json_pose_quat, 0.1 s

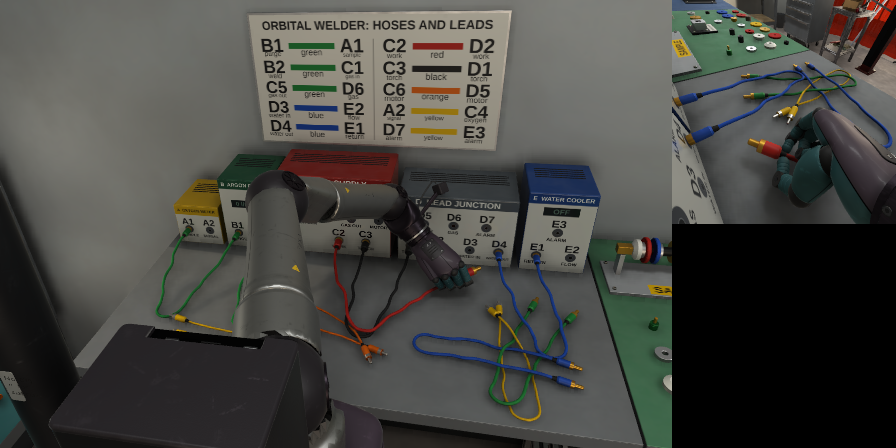R 651 -214 23, 28 -41 -87, -82 -57 0, 0, tips 17 35 106, 19 55 107, 6 44 68, -10 41 61, -21 40 55. Base. Camera -317 -161 761, 83 19 -53, 19 -98 -5
{"arm": {"position": [0.651, -0.214, 0.023], "rotation": [0.119, 0.856, -0.448, 0.227], "gripper": 0.000, "thumb": [0.017, 0.035, 0.106], "index": [0.019, 0.055, 0.107], "middle": [0.006, 0.044, 0.068], "ring": [-0.010, 0.041, 0.061], "little": [-0.021, 0.040, 0.055]}, "base": [0.000, 0.000, 0.000]}

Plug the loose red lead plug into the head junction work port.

{"arm": {"position": [0.645, -0.198, 0.044], "rotation": [0.082, 0.915, -0.317, 0.233], "thumb": [0.018, 0.038, 0.105], "index": [0.019, 0.052, 0.106], "middle": [0.006, 0.044, 0.066], "little": [-0.021, 0.040, 0.054]}}
